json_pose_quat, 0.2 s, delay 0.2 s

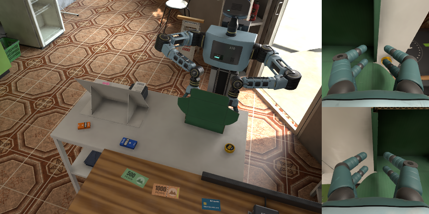R 482 -102 952, 30 1 -95, -4 100 -1, 35, tips 18 -26 131, 19 25 131, -19 26 131, -19 -26 131. L 486 138 952, 32 2 -95, -5 100 0, 36, tips 18 26 131, 19 -26 131, -19 -26 131, -19 25 131. Base. Camera 1630 185 2022, -67 -28 -68, -41 91 2
{"right": {"position": [0.482, -0.102, 0.952], "rotation": [0.154, -0.023, 0.988, -0.001], "gripper": 0.035, "thumb": [0.018, -0.026, 0.131], "index": [0.019, 0.025, 0.131], "middle": [-0.019, 0.026, 0.131], "ring": [-0.019, -0.026, 0.131]}, "left": {"position": [0.486, 0.138, 0.952], "rotation": [0.164, -0.025, 0.986, 0.005], "gripper": 0.036, "thumb": [0.018, 0.026, 0.131], "index": [0.019, -0.026, 0.131], "middle": [-0.019, -0.026, 0.131], "ring": [-0.019, 0.025, 0.131]}, "base": [0.000, 0.000, 0.000]}

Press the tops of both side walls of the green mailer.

{"right": {"position": [0.474, -0.080, 0.964], "rotation": [0.015, -0.024, 1.000, -0.003], "middle": [-0.019, 0.025, 0.131]}, "left": {"position": [0.470, 0.114, 0.965], "rotation": [0.013, -0.025, 1.000, 0.004], "ring": [-0.019, 0.026, 0.130]}}
